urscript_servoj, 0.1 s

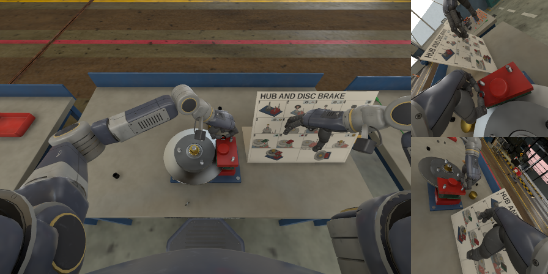R joints 94 66 -75 113 91 -80 -30, 380 -309 210, 0 0 -100, 70 71 0, 82, tips 15 -2 125, 24 95 126, 6 95 126, -10 40 66, -22 39 59. L joints 23 63 -83 89 76 -58 -22, 439 -68 125, 1 -5 -100, -13 99 -5, 7, tips 18 -31 107, 18 -62 108, 6 -44 66, -9 -40 59, -21 -40 53. Torso joints 626. Base. Head 0 57. Camera 103 -1 654, 54 0 -84, 0 -100 0
servoj([1.6330, 1.1477, -1.3102, 1.9795, 1.5882, -1.3992, -0.5265]) # right
rq_move(37) # right
set_thumb([0.015, -0.002, 0.125]) # right
set_index([0.024, 0.095, 0.126]) # right
set_middle([0.006, 0.095, 0.126]) # right
set_ring([-0.010, 0.040, 0.066]) # right
set_little([-0.022, 0.039, 0.059]) # right
servoj([0.4000, 1.0925, -1.4462, 1.5609, 1.3332, -1.0160, -0.3903]) # left
rq_move(237) # left
set_thumb([0.018, -0.031, 0.107]) # left
set_index([0.018, -0.062, 0.108]) # left
set_middle([0.006, -0.044, 0.066]) # left
set_ring([-0.009, -0.040, 0.059]) # left
set_little([-0.021, -0.040, 0.053]) # left
set_torso([0.626])
set_base([0.000, 0.000, 0.0000])
set_head([0.0016, 0.9993])

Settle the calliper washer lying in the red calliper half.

set_thumb([0.015, -0.003, 0.125]) # right
set_little([-0.021, 0.039, 0.059]) # right
servoj([0.3985, 1.1329, -1.4364, 1.5775, 1.3605, -1.0291, -0.3662]) # left
rq_move(255) # left
set_thumb([0.018, -0.034, 0.105]) # left
set_index([0.019, -0.058, 0.106]) # left
set_ring([-0.009, -0.041, 0.058]) # left
set_base([0.000, 0.000, 0.0001])
